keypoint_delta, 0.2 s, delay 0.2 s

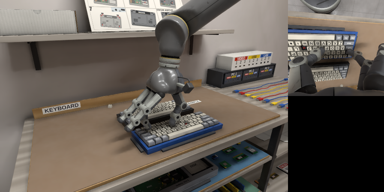R 49 281 519, -12 99 -6, -88 -14 -46, 69, tips 0 -47 174, 30 125 157, 0 46 176, -30 123 158. Base. Camera 352, -1 35 94, 100 2 0

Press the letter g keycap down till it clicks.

R500524500503500501495498497t500498501i500501499m500500500r500503497 B500500500
